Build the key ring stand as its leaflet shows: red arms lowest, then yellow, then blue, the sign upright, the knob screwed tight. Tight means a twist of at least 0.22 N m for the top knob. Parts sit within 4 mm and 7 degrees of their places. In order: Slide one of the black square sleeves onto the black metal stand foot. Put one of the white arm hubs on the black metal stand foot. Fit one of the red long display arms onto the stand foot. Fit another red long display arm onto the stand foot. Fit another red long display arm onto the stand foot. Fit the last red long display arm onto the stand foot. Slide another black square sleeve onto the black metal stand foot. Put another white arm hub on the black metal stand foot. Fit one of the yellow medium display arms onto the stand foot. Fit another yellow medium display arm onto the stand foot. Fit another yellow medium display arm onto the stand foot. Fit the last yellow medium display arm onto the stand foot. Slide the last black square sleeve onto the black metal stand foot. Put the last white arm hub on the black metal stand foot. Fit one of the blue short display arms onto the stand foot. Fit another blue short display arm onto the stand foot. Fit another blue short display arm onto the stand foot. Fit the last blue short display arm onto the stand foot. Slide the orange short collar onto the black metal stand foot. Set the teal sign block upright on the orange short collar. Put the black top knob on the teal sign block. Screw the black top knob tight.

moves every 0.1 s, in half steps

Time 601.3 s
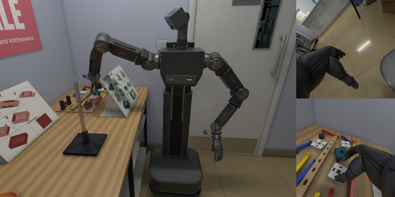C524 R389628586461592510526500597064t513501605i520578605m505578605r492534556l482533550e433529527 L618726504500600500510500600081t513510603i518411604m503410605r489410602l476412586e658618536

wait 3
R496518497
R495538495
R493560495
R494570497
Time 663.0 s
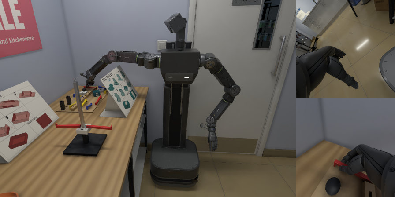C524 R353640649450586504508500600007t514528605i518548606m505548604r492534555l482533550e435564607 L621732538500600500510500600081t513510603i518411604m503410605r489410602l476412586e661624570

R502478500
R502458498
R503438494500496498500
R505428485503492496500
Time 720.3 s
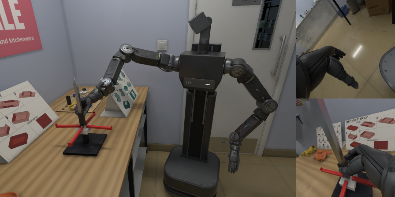C524 R419604439495558419400499506017t513524605i517554606m503554605r492534555l482533550e465548538 L639732483500600500539500592081t513510603i518411604m503410605r489410602l476412586e686624502

R502524502
hold
hold
hold
hold
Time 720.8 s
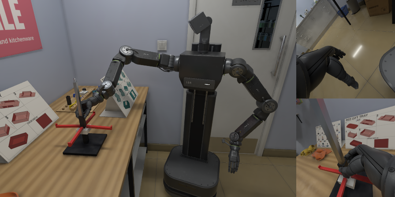C524 R419607439495558418400499506019t513523605i518555606m503555605r492534555l482533550e465550537 L639732483500600500539500592081t513510603i518411604m503410605r489410602l476412586e686624502

Rt499501500i500499500m500499500
Rt499500500i500499500m500499500
Rt500499500i500501500m500501500
Rt500499500i500502500m500502500
Rt500498500i500502500m500503500
Rt500498500i499503500m500503500
Rt500493499i500507499m500507500
Rt500494499i501506499m501505500
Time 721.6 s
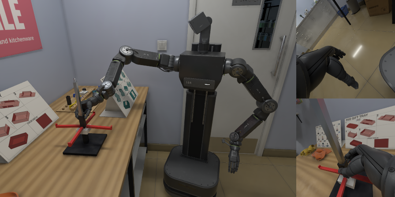C524 R419607439495558419400499506026t513520605i517559606m503559605r492534555l482533550e465550537 L639732483500600500539500592081t513510603i518411604m503410605r489410602l476412586e686624502

Rt500496499i502504499m502503500
Ri502501500
hold
Ri501499500
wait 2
R501492512
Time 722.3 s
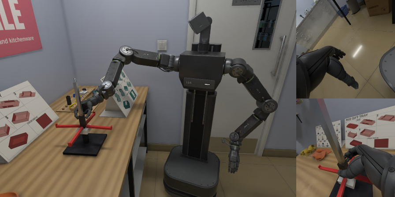C524 R419607439495558419400499506033t513516604i520562605m505562605r492534555l482533550e465550537 L639732483500600500539500592081t513510603i518411604m503410605r489410602l476412586e686624502

R501480530
R503470544
R503466548
R505472540
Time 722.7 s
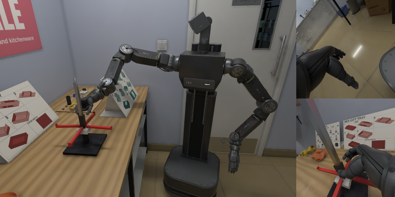C524 R419603444494558418400498506033t513516604i520562605m505562605r492534555l482533550e464548544 L639732483500600500539500592081t513510603i518411604m503410605r489410602l476412586e686624502

hold
hold
R502496504
hold
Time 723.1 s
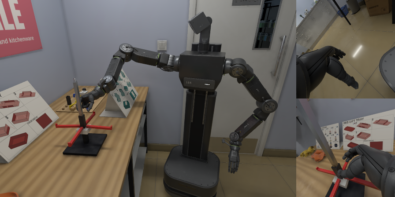C524 R419602447495558418400499506033t513516604i520562605m505562605r492534555l482533550e464548547 L639732483500600500539500592081t513510603i518411604m503410605r489410602l476412586e686624502

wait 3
R500498502
R500496504
hold
hold
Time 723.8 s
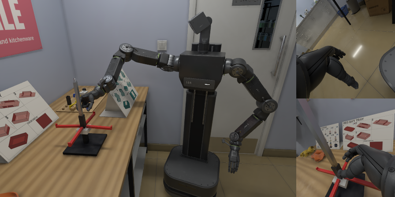C524 R419601448495558419400499506033t513516604i520562605m505562605r492534555l482533550e464547548 L639732483500600500539500592081t513510603i518411604m503410605r489410602l476412586e686624502

hold
hold
R501482508t499494500i500506500m500506500
R502462516t499489500i500512500m500512500
R503436528t500484500i500516500m500516500
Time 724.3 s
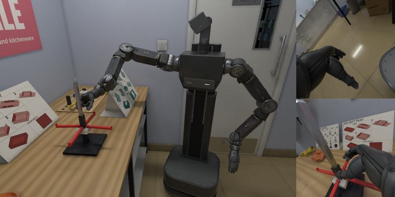C524 R419599448495558419400499506043t512511604i520567605m505568606r492534555l482533550e464547549 L639732483500600500539500592081t513510603i518411604m503410605r489410602l476412586e686624502

R502414538t500487500i500513500m500513500
R503396546
R502384550
R504382552
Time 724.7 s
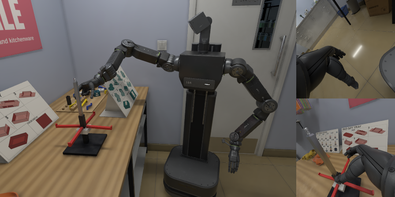C524 R419584455494558418400498506069t512499604i520580606m505580606r492534555l482533550e466541559 L639732483500600500539500592081t513510603i518411604m503410605r489410602l476412586e686624502

R504386550e521466562
R503398546e520470552
R503412540e519474542
R502430532e516478530
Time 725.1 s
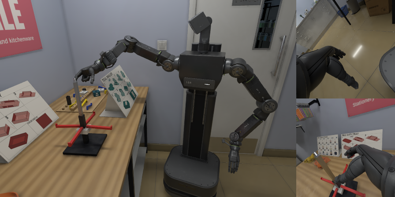C524 R419568462495558418400499506069t512498604i520580606m505580606r492534555l482533550e469536567 L639732483500600500539500592081t513510603i518411604m503410605r489410602l476412586e686624502

R503448524e512482521
R502468514e510488513
Re505492506
R502492504
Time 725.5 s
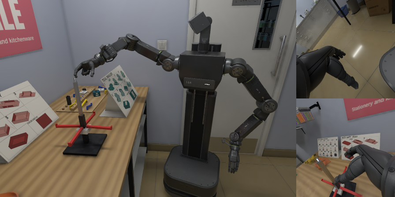C524 R420562465495558418400499506069t512498604i520580606m505580606r492534555l482533550e471533570 L639732483500600500539500592081t513510603i518411604m503410605r489410602l476412586e686624502

hold
hold
hold
B500496495
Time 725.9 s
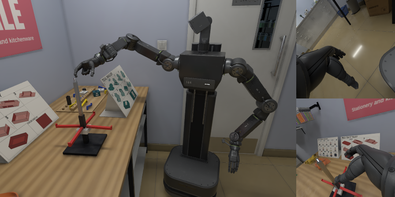C524 R420561465494558419400499506069t512498604i520580606m505580606r492534555l482533550e471533570 L638732483500600500539500592081t513510603i518411604m503410605r489410602l476412586e686624502

B501486481
B503473464
R489504506498500498500 B503462450
R487506506 B503457443
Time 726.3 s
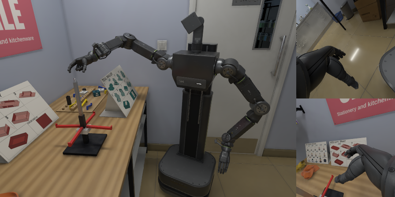C524 R398561491485558420402499518069t512498604i520580606m505580606r492534555l482533550e464533586 L618732482500600500550500587081t513510603i518411604m503410605r489410602l476412586e671624497

B503459446
B502467456
B501480472
hold
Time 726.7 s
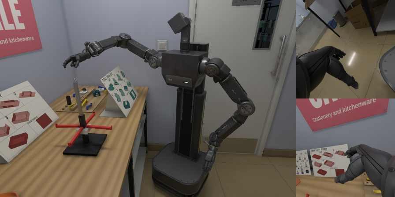C524 R381562519476557421404499529069t512498604i520580605m505580606r492534555l482533550e456533608 L599732485501600500559500580081t513510603i518411604m503410605r489410602l476412586e650624492

hold
hold
hold
hold
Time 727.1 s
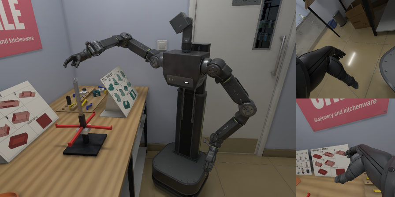C524 R382561517476557422404499529069t512498604i520580605m505580606r492534555l482533550e457533608 L599732484500600500559500581081t513510603i518411604m503410605r489410602l476412586e650624492

hold
hold
hold
E506500
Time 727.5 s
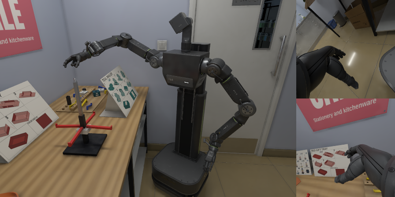C524 R382561517476557422404499529069t512498604i520580605m505580606r492534555l482533550e456533608 L599732484500600500559500581081t513510603i518411604m503410605r489410602l476412586e650624492

E527498
E558495
E588492
E603490
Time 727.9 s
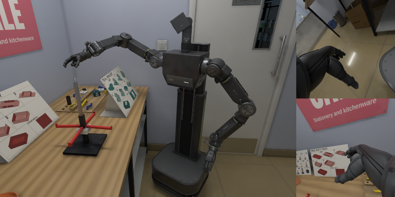C524 R382561517476557422404499529069t512498604i520580605m505580606r492534555l482533550e456533608 L599732484500600500559500581081t513510603i518411604m503410605r489410602l476412586e650624492

E598491
E572493
hold
hold
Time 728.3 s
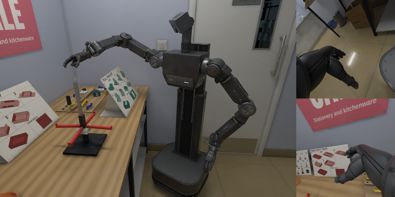C524 R382561517476557422404499529069t512498604i520580605m505580606r492534555l482533550e456533608 L599732484500600500559500581081t513510603i518411604m503410605r489410602l476412586e650624492

hold
hold
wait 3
R501504523502498502500
R498510545501496506500
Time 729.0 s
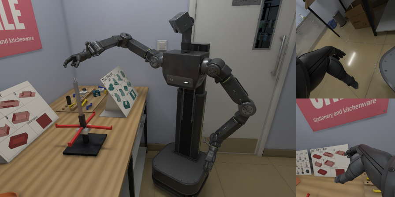C524 R382561518476557422404499528069t512498604i520580605m505580606r492534555l482533550e457534608 L599732484500600500559500581081t513510603i518411604m503410605r489410602l476412586e650624492

R491526574504494509500
R487542593506492510500e524536565
R480558606508490510500e533516561
R476570616512488509500
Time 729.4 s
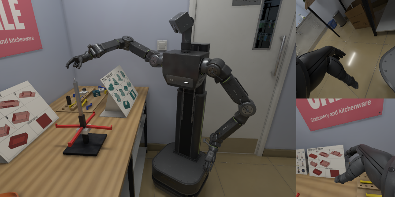C524 R380567531476558422403493524069t512498604i520580605m505580606r492534555l482533550e460539618 L599732484500600500559500581081t513510603i518411604m503410605r489410602l476412586e650624492

R477578620514488509500
R480582623517488508500
R484582626517488506500
R490582625518488504500
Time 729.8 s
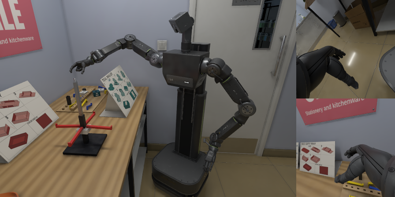C524 R376580550479563425402487516069t512498604i520580605m505580606r492534555l482533550e465537624 L599732484500600500559500581081t513510603i518411604m503410605r489410602l476412586e650624492

R498580627520488502500
R506578627522486503500
R514576626522486501500
R525572627523486499500
